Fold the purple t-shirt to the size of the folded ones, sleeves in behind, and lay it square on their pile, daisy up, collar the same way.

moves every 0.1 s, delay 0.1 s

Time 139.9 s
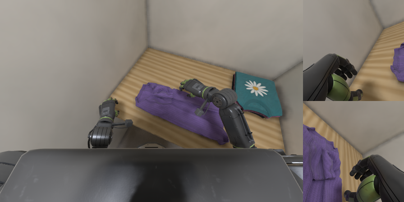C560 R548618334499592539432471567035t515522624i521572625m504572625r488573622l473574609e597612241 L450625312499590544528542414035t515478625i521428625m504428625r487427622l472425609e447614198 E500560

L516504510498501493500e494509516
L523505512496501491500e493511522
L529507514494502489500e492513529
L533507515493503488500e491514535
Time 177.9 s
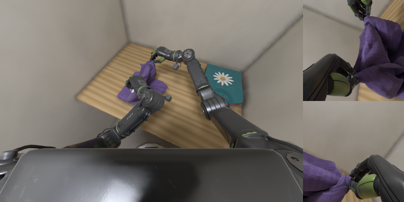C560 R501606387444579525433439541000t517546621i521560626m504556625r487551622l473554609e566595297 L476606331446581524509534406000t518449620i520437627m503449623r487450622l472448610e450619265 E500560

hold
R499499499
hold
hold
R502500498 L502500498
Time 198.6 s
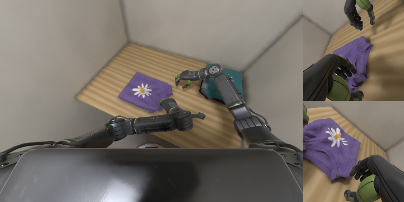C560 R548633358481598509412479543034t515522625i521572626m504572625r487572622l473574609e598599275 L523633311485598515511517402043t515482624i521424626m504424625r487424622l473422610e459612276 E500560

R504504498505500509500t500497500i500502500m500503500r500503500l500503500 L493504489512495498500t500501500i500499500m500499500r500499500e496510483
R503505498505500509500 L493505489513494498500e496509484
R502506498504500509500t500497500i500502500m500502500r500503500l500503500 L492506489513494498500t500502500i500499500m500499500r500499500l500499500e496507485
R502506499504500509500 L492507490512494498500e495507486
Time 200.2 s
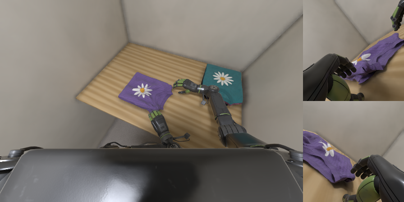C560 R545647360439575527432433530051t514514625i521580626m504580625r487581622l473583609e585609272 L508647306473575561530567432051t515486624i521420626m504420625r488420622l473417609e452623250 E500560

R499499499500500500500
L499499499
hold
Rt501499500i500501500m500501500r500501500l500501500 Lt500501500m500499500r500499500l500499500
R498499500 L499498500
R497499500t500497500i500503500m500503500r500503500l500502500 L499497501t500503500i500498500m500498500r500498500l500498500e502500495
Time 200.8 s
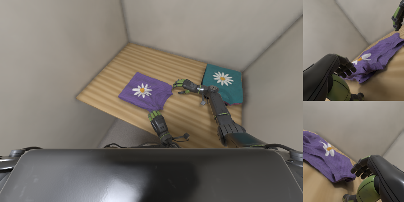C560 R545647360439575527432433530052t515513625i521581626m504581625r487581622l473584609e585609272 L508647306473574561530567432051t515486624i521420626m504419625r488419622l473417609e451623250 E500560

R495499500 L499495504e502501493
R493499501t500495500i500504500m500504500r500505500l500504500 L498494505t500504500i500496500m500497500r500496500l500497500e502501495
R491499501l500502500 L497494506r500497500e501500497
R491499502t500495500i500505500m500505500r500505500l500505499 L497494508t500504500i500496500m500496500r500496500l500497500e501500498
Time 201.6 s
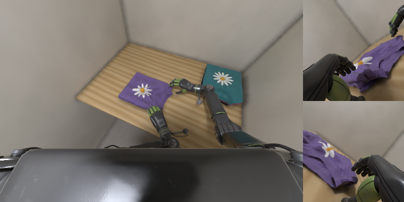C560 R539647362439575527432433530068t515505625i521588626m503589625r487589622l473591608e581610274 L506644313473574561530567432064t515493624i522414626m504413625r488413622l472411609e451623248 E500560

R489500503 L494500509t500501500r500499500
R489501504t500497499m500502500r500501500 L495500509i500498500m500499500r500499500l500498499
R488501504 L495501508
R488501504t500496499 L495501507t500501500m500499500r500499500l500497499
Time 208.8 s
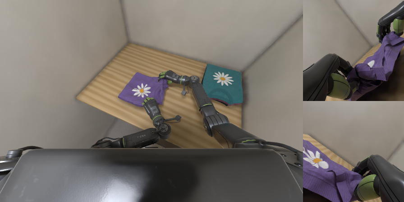C560 R515637373439575527432433531006t516542622i521563625m504563625r487560622l473561609e571608282 L497637327472575561531567432002t518456621i521439625m504439625r487443622l472442609e444622255 E500560

R495487501i499486496m500493498 L495487501
R495487501 L495488501
R495489501t502517492r501498500l500499500 L496490501
R496492501t502518492i500486495 L497492500
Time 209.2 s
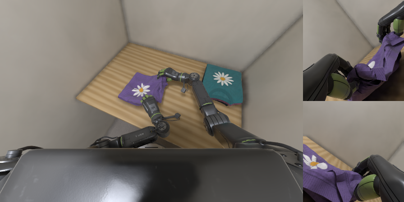C560 R514633373439575527432433531006t516541622i520563626m504563625r487559622l473561609e572608283 L495633328473575561531567432002t518456621i521439625m504439625r487443622l472442609e443622256 E500560

R497495500m501493497 L497494500
hold
R499497499
hold
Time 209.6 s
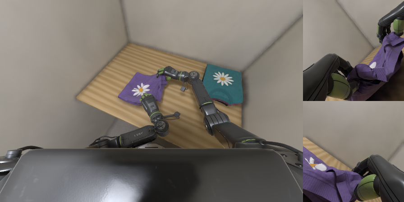C560 R513631374439575527432433530006t516541622i521563625m504563625r488559622l473560609e572607283 L494630328473575561531567432002t518456621i521439625m504439625r487443622l472442609e443622256 E500560

hold
R500499499
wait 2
R497496500 L498496500500501500500
R495494501 L495494500
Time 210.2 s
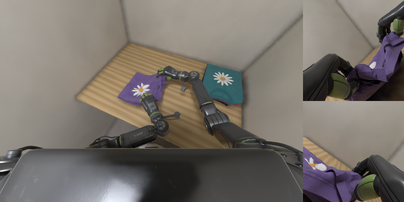C560 R512630374439575527432433531006t516541622i521563625m504563625r488559622l473560609e571607283 L494630328473575561530567432002t518456621i521439625m504439625r487443622l472442609e442622257 E500560

R491490503 L492491502e492498506
R489487504500501499500 L491488503500501499500
R488485505 L489485504
R488483505500501499500 L488483504500501499500
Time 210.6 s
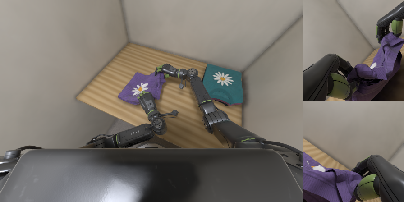C560 R508626376440575527432434531006t516541622i521563625m504563625r488559622l473560609e570606285 L491626330474575561530566431002t518456621i521439625m504439625r487443622l472442609e438621258 E500560

R488481505500502499500 L488481505
R489480504 L488481505500501500500
R492481504500501500500 L488480505500502499500
R493480504500501500500 L489480505
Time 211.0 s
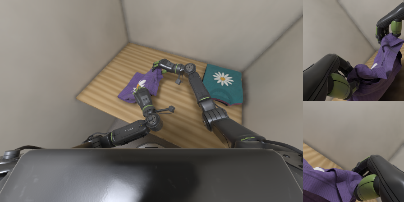C560 R504618378441576528432435533006t516541622i521563625m504563625r488559622l473560609e569604288 L486618332477576561529565430002t518456621i521439625m504439625r487443622l472442609e434620260 E500560

R495480503500502499500 L490480505500501499500
R497479502500502499500 L490480504500502500500e492495510
R500479502500504500500 L491479504500504500500
R502479502500507500500e510497501 L491479505500506500500
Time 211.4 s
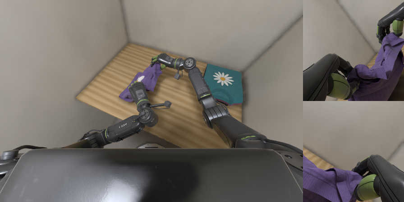C560 R503609380443576530432435536006t516541622i521563625m504563625r488559622l473560609e571602290 L482609335479576562527565429002t518456621i521439625m504439625r487443622l472442609e430618264 E500560

R504480501500508500500e512497499 L492480506500508500500
R506479501500508500500e509498499 L493479508500508500500
R507480501500508500500 L493480509500508500500
R508480501500508500500 L494480509501508500500
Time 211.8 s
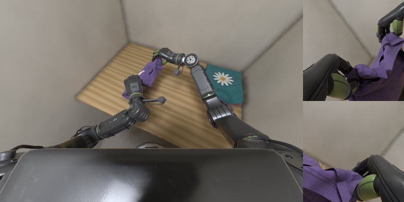C560 R505602381447577536436436543006t515541622i521563625m504563625r488559622l473560609e574601289 L479602338486576563520565426002t518456621i521439625m504439625r487443622l472442609e426616266 E500560

R509480501500508500500 L495480509501508500500
R510480500501509500500 L496480510500508500500
R511480499501509500500 L497480511500509500500
R511481499500509500500l500499500 L498480511500509499500e485486513
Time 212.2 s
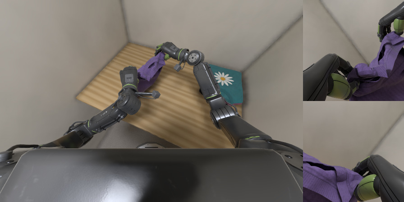C560 R510593382452576543443436551006t515541622i521563625m504563625r488559622l473560609e578601288 L477593344495576565509565424001t518456621i521439625m504439625r487443622l472442609e418611272 E500560

R511481497500510500500t503519492 L500481510500510499500
R511481495501511500500 L501482510501511500500
R512483494501512500500 L503483509502512501500
R513484492501512501500 L504483509502512501500
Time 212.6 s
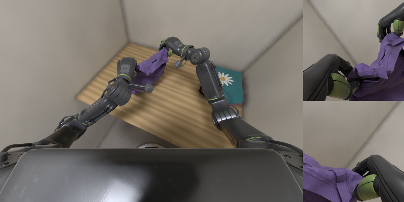C560 R515586381460576551452435560006t514541622i521562625m504563625r488559622l473559609e579602286 L478586349506575565496566425001t518456621i521439625m504439625r487443622l472442609e412605276 E500560

R515484492502512501500r500498500 L505484509501512500500
R516486492502512501500 L506485508501511500500
R516487491502511501500 L506486508502511500500
R516488491501511500500 L507488508502511501500
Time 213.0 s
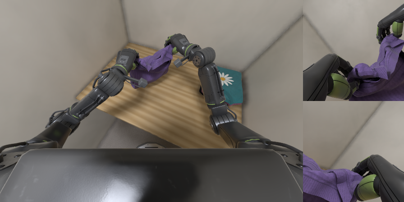C560 R523580378469574559465433565006t514541622i521562625m504563625r488558622l473559609e577606282 L481580353517574565483567428001t518456621i521439625m504440625r487444622l472442609e407599280 E500560

R516489491501510500500 L508489508502510501500
R517490490502510501500 L508489508502510500500
R518490490502510501500 L509490507501510500500
R518491490501510500500 L509490506501509500500
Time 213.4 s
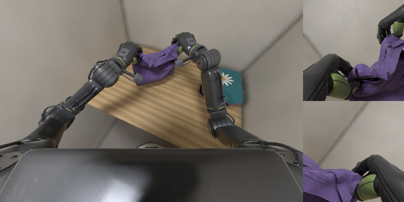C560 R531575375477572565476431568006t514541622i521562625m504563625r488558622l473559609e576609279 L486576357526573563471568433001t518456621i521439625m504440625r487444622l472442609e404594283 E500560

R518492490501509500500 L510491506502509500500
R518493490501509500500 L511492506502509500500
R516493491501508500500 L510494505501508501500
R514494492501507500500 L509495504501507501500
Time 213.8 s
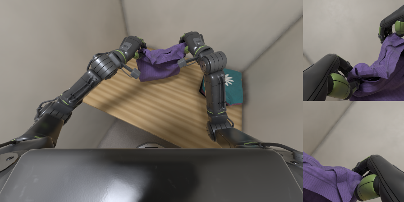C560 R538573372485572568484430570006t513541622i521562625m504563625r488558622l473559609e575610277 L490573360533572561463569438001t518456621i521439625m504440625r487444622l472442609e403591286 E500560

R511496494501505500500 L507496503501506500500
R507497495501504500500 L505496502501504500500
R504498497
hold
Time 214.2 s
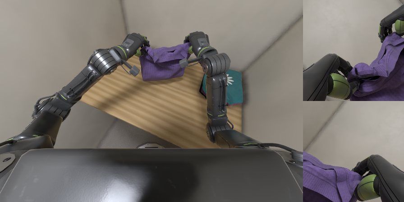C560 R542572370490571570490429570006t513541622i521562625m504563625r488558622l473559609e574612275 L493572361537572559458570442001t518456621i521439625m504440625r487444622l472442609e403588288 E500560

hold
hold
hold
hold
R501498499
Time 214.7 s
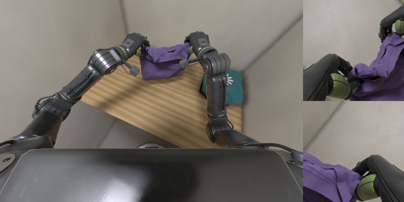C560 R542572370490571570490429570006t513541622i521562625m504563625r488558622l473559609e575612275 L493572361537572559458570442001t518456621i521439625m504440625r487444622l472442609e403588288 E500560

hold
hold
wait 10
Re493502500
R500499498e481505500
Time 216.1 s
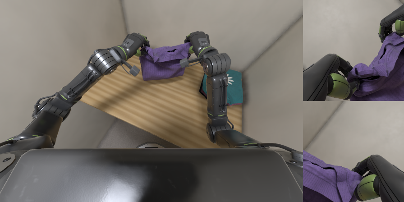C560 R542572370490571570490429570006t513541622i521562625m504563625r488558622l473559609e574612275 L493572361537572559458570442001t518456621i521439625m504440625r487444622l472442609e403588288 E500560

Re473507500
Re471506500 L500499498
Re478503500
hold
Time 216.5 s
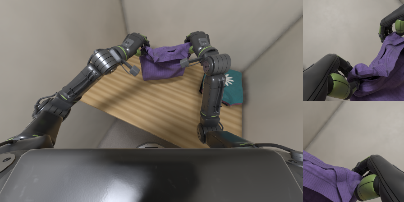C560 R543571370490571570490429570006t513541622i521562625m504563625r488558622l473559609e563614275 L493572361537572559458570442001t518456621i521439625m504440625r487444622l472442609e403588288 E500560

hold
L501499499
hold
R500499499
B500500499
B503499492
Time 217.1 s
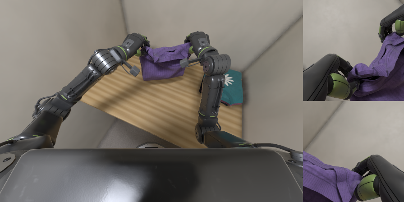C560 R542572370490571570490429570006t513541622i521562625m504563625r488558622l473559609e563614275 L493572361537572559458570442001t518456621i521439625m504440625r487444622l472442609e403588288 E500560

B508496479
B513494464
B516492452
B520490441
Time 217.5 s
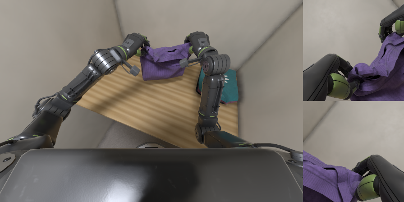C560 R543572370490571570490429570006t513541622i521562625m504563625r488558622l473559609e565614275 L493572362537572559458570442001t519456621i521439625m504440625r487444622l472442609e406588292 E500560

B523488434
B525487429
B525486427
B524487428
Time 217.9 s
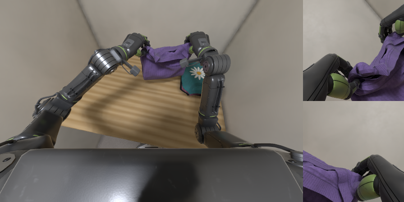C560 R543572370490571570490429570006t513541622i521562625m504563625r488558623l473559609e565614274 L493572361537572559458570442001t519456621i521439625m504440625r487444622l472442609e406588292 E500560

L501498498500500500500 B523488432
B521489438
Lt499485493 B518490447
Ri499487496 B514493458
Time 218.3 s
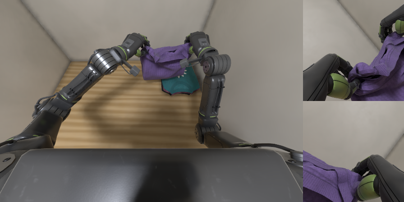C560 R542572369490571570490429570006t513541622i521562625m504563625r488558623l473559609e564614274 L493572361537572559458570442001t519456621i521439625m504440625r487444622l472442609e404588290 E500560

B510495471
B505498486
Rm500492497
Rr500498499
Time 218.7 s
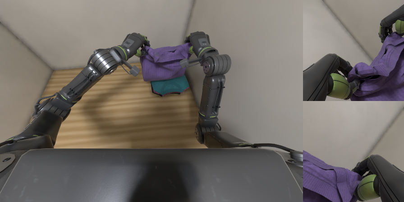C560 R542572369490571570490429570006t512541622i521561625m504563625r488558623l473559609e562614274 L493572361536572559458569442001t519456621i521439625m504440625r487444622l472442609e402588287 E500560

Ri499487495
Rt505520491
hold
hold
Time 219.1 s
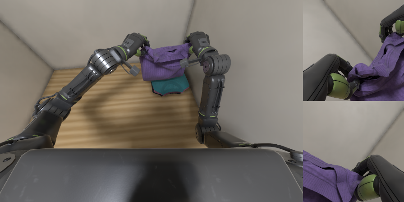C560 R543572370490571570490429570006t512541622i521561625m504562625r487558622l473559609e563614275 L493572361537572559458570442001t519456621i521439625m504440625r487444622l472442609e403588288 E500560

hold
hold
hold
hold
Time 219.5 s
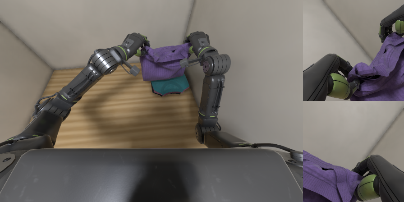C560 R542572370490571570490429570006t512541622i521561625m504562625r487558622l473559609e563614275 L493572361537572559458570442001t519456621i521439625m504440625r487444622l472442609e403588288 E500560

hold
hold
hold
hold
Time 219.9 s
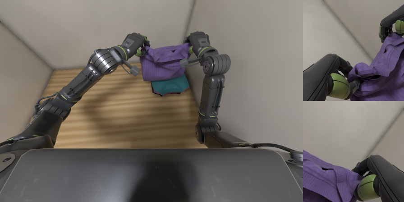C560 R542572370490571570490429570006t512541622i521561625m504562625r487558622l473559609e563614275 L493572361537572559458570442001t519456621i521439625m504440625r487444622l472442609e403588288 E500560

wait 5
R501499502e505498502 L501499501
R503499505e510497503 L503499505
R504498508501501500500e515495504 L504499509501500500500
R506499511502501500500e519494505 L505499511502499500500
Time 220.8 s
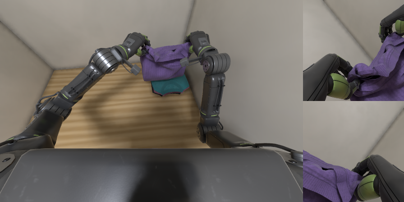C560 R543572372491570570490429570006t512541622i521561625m504562625r487558622l473559609e567613276 L494572364537571560458570442001t519456621i521439625m504440625r487444622l472442609e404588289 E500560

R507499514e520493506 L506499514
R507499516502500501500e513493507 L507499516502500500500
R506498517502501501500 L506498516502500500500
R506499517502501501500 L506499516502499500500
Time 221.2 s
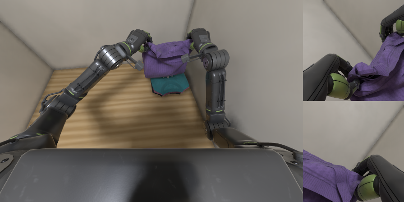C560 R546572380491569572491427568006t512541622i521561625m504562625r487558622l473559609e572610279 L497572371536570562459571443001t519456621i521439625m504440625r487444622l472442609e408587292 E500560

R505499517502501500500 L505499517502499500500
R506499517502501500500 L505499517502499500500
R505499517502501501500 L504498517502499500500
R505500516502501501500 L505499517502499500500
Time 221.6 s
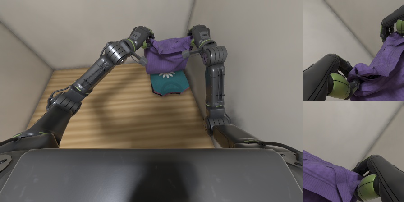C560 R548572388491567574492426566006t512541622i521561625m504563625r487558622l473559609e572608282 L499572379535568564459573445001t519456621i521439625m504440625r487444622l472442609e413587296 E500560

R504499517502501500500 L504500517502499500500
R504499517502501500500 L503499517502499500500
R503499517502501500500 L502499518503499501500
R502500517502501500500 L502499518
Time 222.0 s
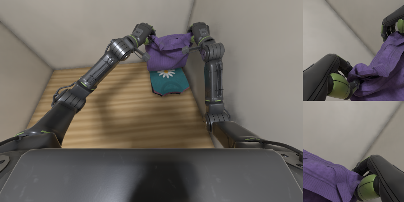C560 R550572396492565576493424565006t512541622i521561625m504563625r487558622l473559609e571605285 L501572388534567566459574446001t519456621i521439625m504440625r487444622l472442609e418585299 E500560

R501500517502501500500 L501499517502499500500
R501500518502501501500 L501499517
R500499518503501501500e501490510 L500500518502499500500
R500499517e505489510 L499499518503499500500m500505498
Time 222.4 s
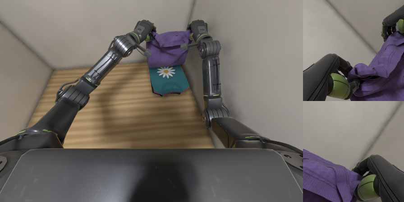C560 R550573405492563578495422562006t512541622i521561625m504563625r487558622l473559609e570602289 L501573396533565568460575447001t519456621i521439625m504440625r487444622l472442609e422583301 E500560

R500500517502500500500e501489511 L499499517503499500500
R499501517503500500500e496491511 L498501517503499500500
R498501517503501501500e493491510 L498502517503499500500
R497503517503501501500e492491510 L498503517503499500500
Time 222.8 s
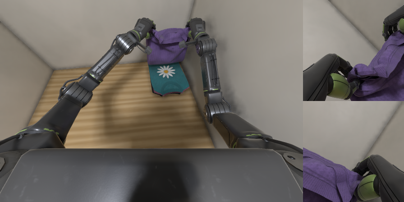C560 R550574413492560580496420560005t512541622i521561625m504563625r487558622l473559609e570598293 L501574404532563571460577450001t519456621i521438625m504440625r487444622l472442609e425581303 E500560

R497504517e492491510 L498503517503499500500
R498505516502500500500 L498505516502498500500
R498505516503501500500 L497505516502498500500
R498505516503501501500 L498504516503499500500
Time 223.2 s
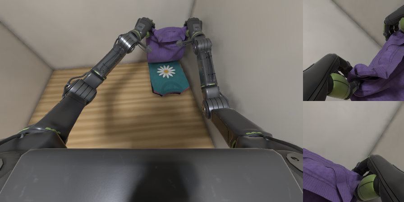C560 R549576421493557582496418557005t512541622i521561625m504563625r487558622l473559609e566594297 L500576412531560574461579452001t519456621i521438625m504440625r487444622l472442609e430580305 E500560

R498506515503500501500 L497506516503499500500
R498506515503500500500 L497506515503499500500
R498506514502501500500 L497505513502499500500
R498504511502501500500 L498504511502499500500
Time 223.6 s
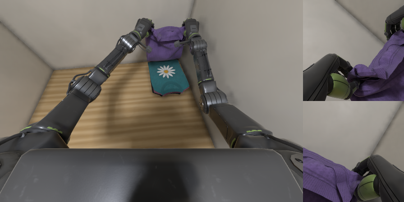C560 R549579428492555583497416555005t512541622i521561625m504563625r487558622l473559609e564591300 L500579419530558576462580454001t519455621i521438625m504440625r487444622l472442609e434578307 E500560

R498502507 L498503508
R498501504501500500500 L498501504501499500500
R499500501 L498500501
R500499499
